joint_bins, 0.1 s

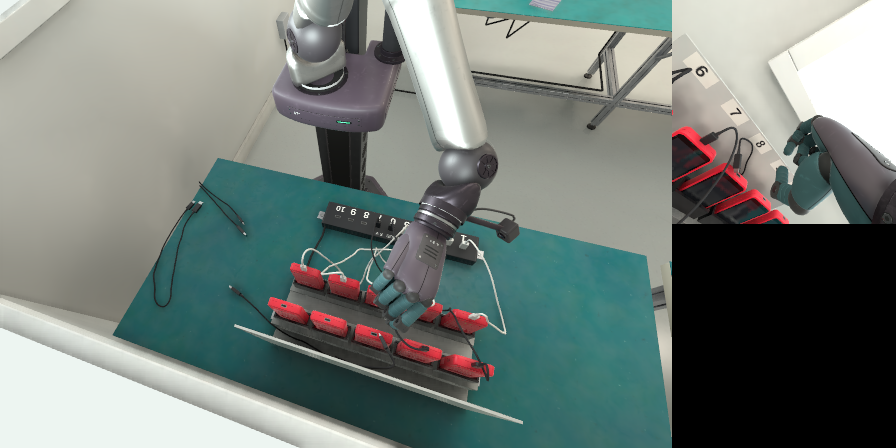R joints -46 36 1 97 89 -57 -75, 572 278 280, 45 -39 -81, 89 7 46, 7, tips 17 31 106, 18 64 108, 6 43 74, -10 40 66, -21 39 59. Torso joints 743. Base. Camera 678 256 754, -42 -18 -89, -28 96 -6

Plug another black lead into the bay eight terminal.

129 134 130 116 141 118 125 20 128 128 128 128 128 128 128 128 128 128 128 128 128 128 128 128 128 128 128
